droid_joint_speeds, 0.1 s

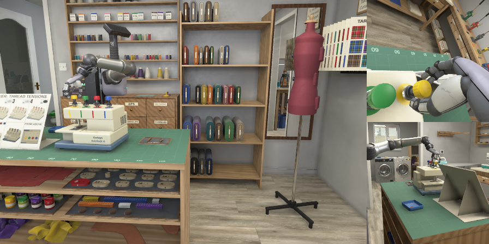R joints 103 38 -104 81 67 -64 23, 75 -686 261, 2 1 -100, -79 -62 -2, 36, tips 12 15 104, 20 64 105, 5 64 105, -8 33 56. Torso joints 792. Base. Camera 722 -1871 388, -7 98 -21, 100 8 0

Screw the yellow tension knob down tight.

[1.01, -0.03, 0.01, 0.41, 0.97, 0.41, -2.95, 0.55, 0.000, 0.000, 0.000, 0.000, 0.000, 0.000, 0.000, 0.000, 0.000, 0.000, 0.000, 0.000, 0.007, 0.000, 0.000, 0.00]
